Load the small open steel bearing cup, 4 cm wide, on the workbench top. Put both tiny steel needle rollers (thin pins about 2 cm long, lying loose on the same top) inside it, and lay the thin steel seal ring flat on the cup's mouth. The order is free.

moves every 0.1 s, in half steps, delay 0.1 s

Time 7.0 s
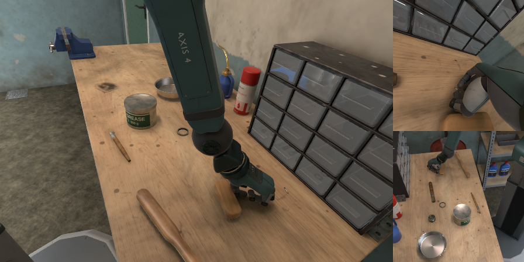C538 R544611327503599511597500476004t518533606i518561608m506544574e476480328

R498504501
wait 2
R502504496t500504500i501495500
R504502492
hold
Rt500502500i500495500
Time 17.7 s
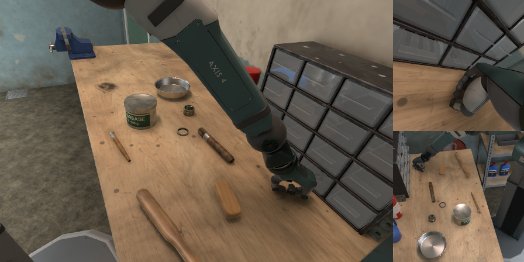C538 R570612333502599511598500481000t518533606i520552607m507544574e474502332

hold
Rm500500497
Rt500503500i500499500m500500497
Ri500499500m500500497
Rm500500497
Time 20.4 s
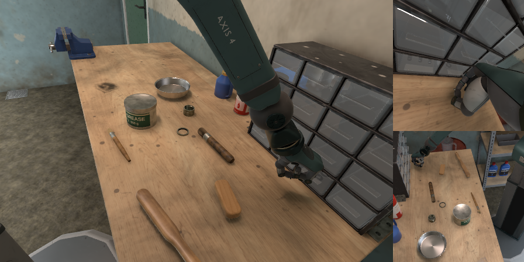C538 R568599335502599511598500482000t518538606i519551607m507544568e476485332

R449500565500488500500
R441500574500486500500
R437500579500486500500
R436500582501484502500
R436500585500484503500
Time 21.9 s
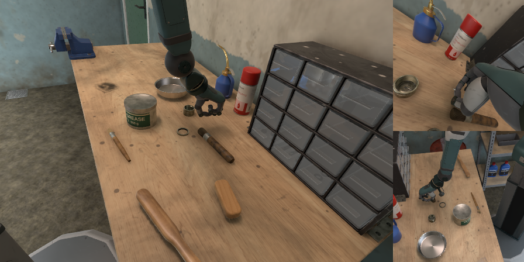C538 R518599399497600510596500529000t518538606i519551607m507544568e468464368

R440506577500480500500
R447510567500484500500
R463514547501488502500
R478516531
R488518517500496500500
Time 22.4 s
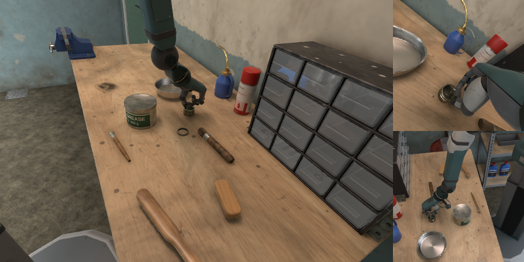C538 R505602415496600509590500543000t518538606i519551607m507544568e462465380

R495516506500498500500
hold
hold
hold
Rt500501500i500499500
Rt500501500i500499500
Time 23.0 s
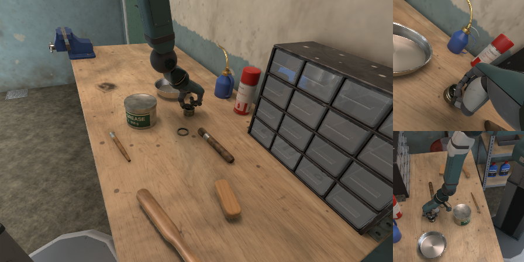C538 R504604417496600509590500544000t518538606i519551607m507544568e461468382

Rt500498500i500502500
Rt500495501i499505500
Rt499490500i498514500m500500502
Rt498481502i497521500m500499503
Rt498483503i497519502m500499504
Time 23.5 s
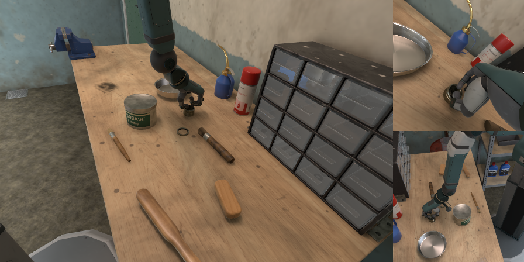C538 R504604417496600509590500544006t517531606i518560608m507544569e461468382

Rt499489501i498515501m499500504
Rt500494500m499500503
Rt500496500
Rm500500501
hold
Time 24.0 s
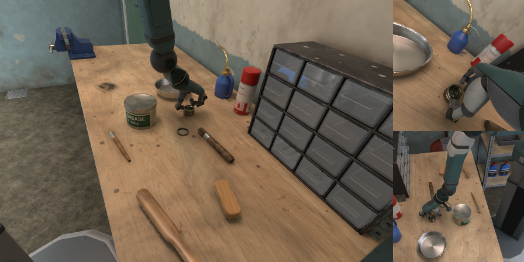C538 R504604417496600509590500544031t516515608i516579609m506543573e461468382

hold
Rm500500501
R500498500
R500494500
R499490496
R498486491498500501500
R496484485
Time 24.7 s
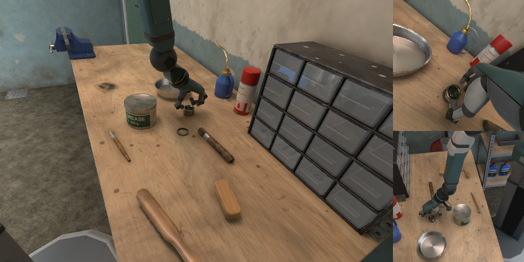C538 R504603416496600509590500544032t516514608i516579609m506543574e461467382

R495486474497502500500
R494490465497502500500
R493492460496502501500
R492496459496504501500
R493498458
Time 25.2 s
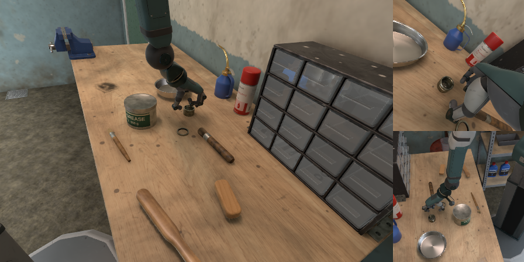C538 R502599408495600506591502542032t516514608i516579609m506543574e462462379

R493498458496504501500
R493500458497504502500
R493502458497504502500
R493502458497504500500
R493500460498506501500
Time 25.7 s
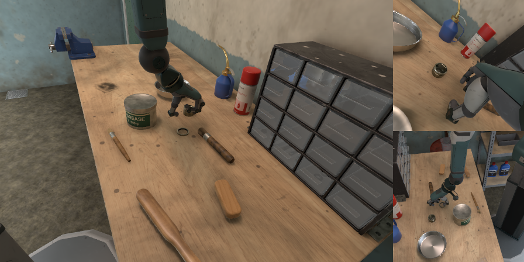C538 R500599396495600503592503539032t516514608i516579609m506543574e464460373

R495500466498506501500
R495502474
R497504482500502500500
R498504491500502500500
hold
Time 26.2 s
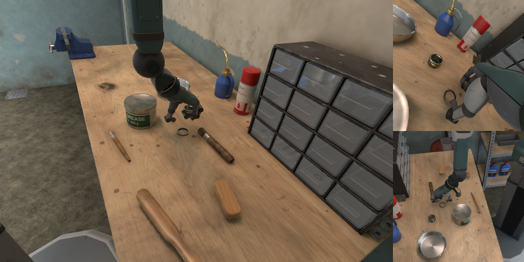C538 R499600389495600503594504535032t516514608i516579609m506543574e466459369

hold
R502518496
R502534496
R503540498500502500500
R502538499
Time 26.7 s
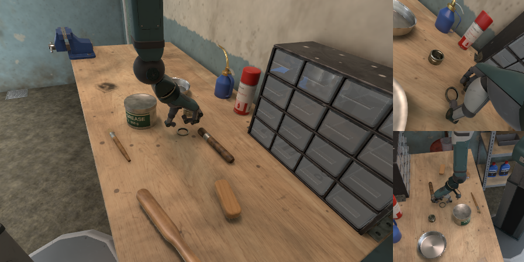C538 R499605388495600503594504535032t516514608i516579609m506543574e467463369

R500528500
R500518500
R499512498
R500508500
R499506498i500501501
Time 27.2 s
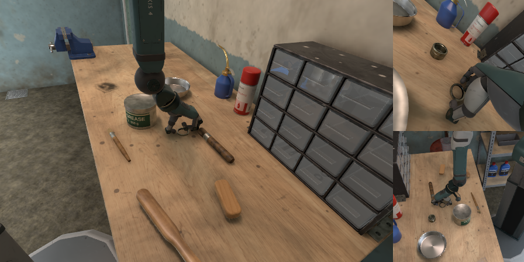C538 R499611388495600503594504534032t516514608i516579608m506543574e468470370

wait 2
Rt500504498i500495500
Rt500505498
R497506500
Rt501506499i501495500
R497504500i501495501
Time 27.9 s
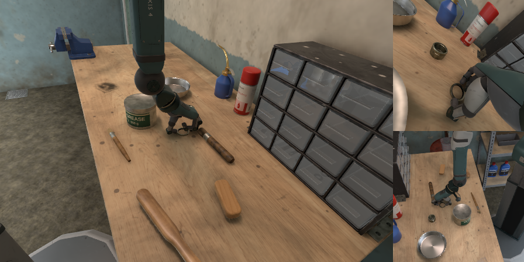C538 R500611388495600503594503534026t516518607i516575607m506543574e468470370

hold
Rt500499500i500499500
Rt500501499i500497499m500500497
hold
Rt500503500m500500497
Rt500503500i500496500m500500497
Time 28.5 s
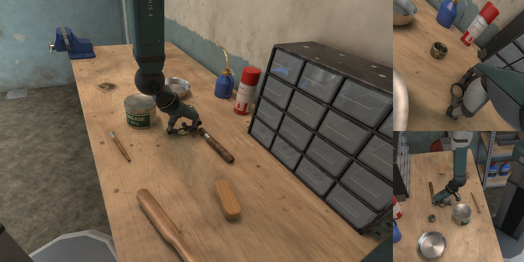C538 R499611388495600503594504534022t517520606i517572607m506543572e468470370

Rm500500497
Rt500503499m500500497
Rm500500497
hold
Rm500500497
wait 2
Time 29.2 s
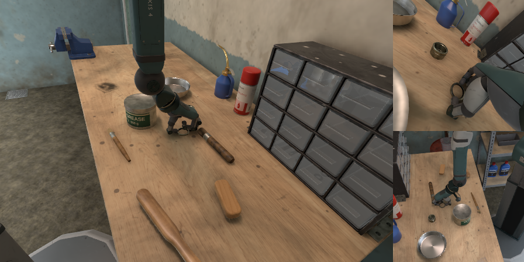C538 R499611388495600503594504534022t517521607i517572607m506543566e468470370

Rm500501499
R500498500
R500492500
R500484500
R499476498
R499470498
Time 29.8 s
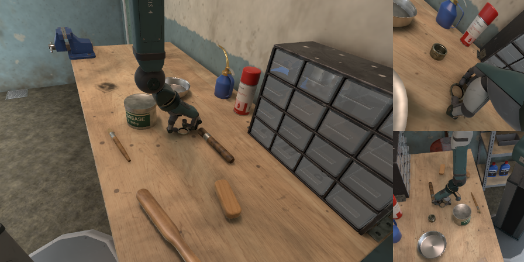C538 R499609388495600503594504534022t517521606i517572608m506544564e468468370

R500466500
R500462500
R501462502
R498478501
R498494501
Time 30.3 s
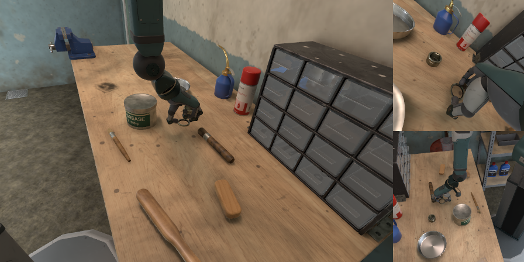C538 R499600388495600503594504534022t517521606i517572608m506544564e466459369

hold
hold
R502494519500494500500
R505490541499488498500
R509494566497484500500
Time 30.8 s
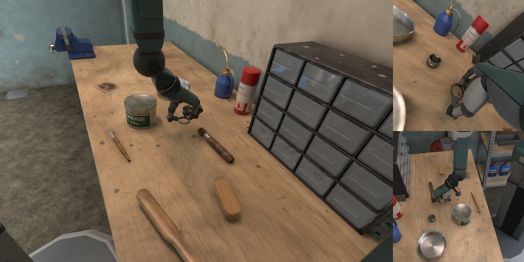C538 R499599390495600503593504536022t517521606i517572608m506544564e466458370

R512498586497480500500
R512504593499480498500
R510508590499482498500
R506516568499484498500
R503520545499488498500
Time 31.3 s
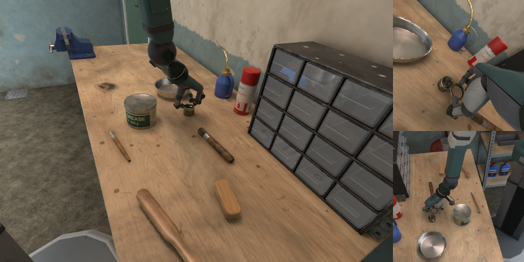C538 R503599411495600499586504551022t517521606i517572608m506544564e461461380

R502520523499494498500
R500518510499496498500
R498512504
R498508501
hold
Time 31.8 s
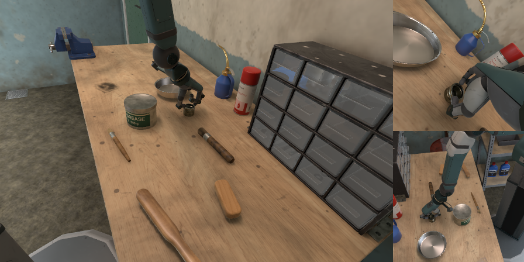C538 R503604417497600498582504556022t517521606i517572608m506544564e460467383

R499504498
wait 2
Rt499501500i500498500
Rt500499500i500499500
Rt500498500i500502500
Rt498496500i499505500
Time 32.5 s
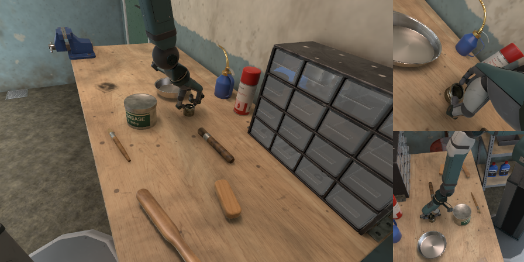C538 R503604417497600498582504556022t517521607i517572607m506544564e460467383

Rt498493502i499508501m500500502
Rt499495502i499506502m500499506
Rm500499507
Rt501500500m500500506
Rm500500504
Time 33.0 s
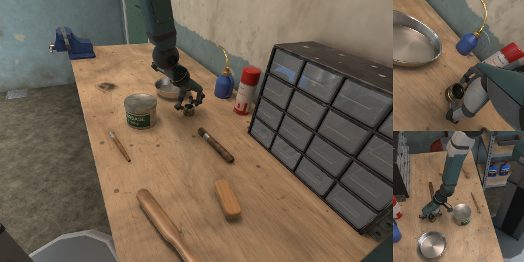C538 R503604417497600498582504556032t515514608i516580609m506543570e460467383

hold
R500496500m500500502
R500490500
R500482500
R500476500
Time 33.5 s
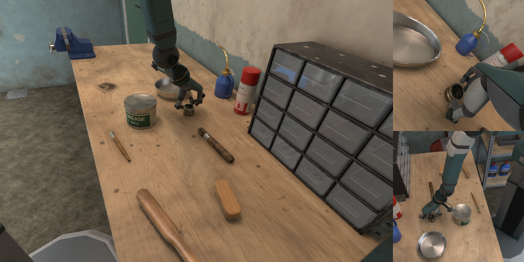C538 R503603417497600498583504556032t516514608i515580609m506543574e460466383

R502468499
R506456498
R512442493500502500500
R523426488500506500500
R532422483500506500500
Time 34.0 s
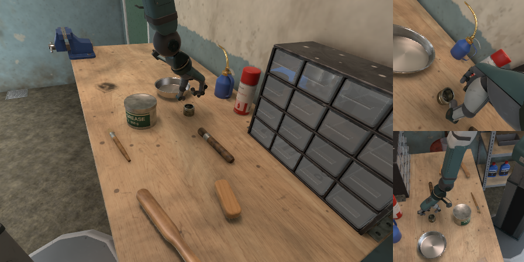C538 R505593417497600498583504556032t516514608i515580609m506544574e459457381

R540424480500508500500
R538438481498508501500
R529456486498506501500
R520474490
hold
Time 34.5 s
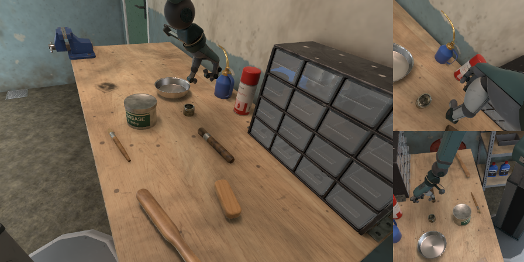C538 R514574412496600498586504550032t516514608i515580609m506544574e457443374

R502498499
hold
hold
hold
hold
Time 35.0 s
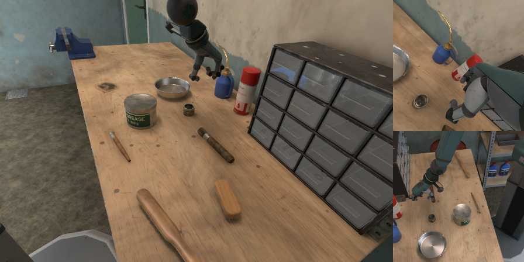C538 R515573411497600498587504550032t516514608i515580609m506544574e457443374

hold
hold
hold
hold
hold
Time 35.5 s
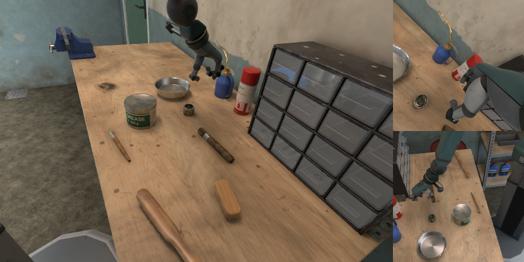C538 R515573411497600498587504550032t516514608i515580609m506544574e457443374

done
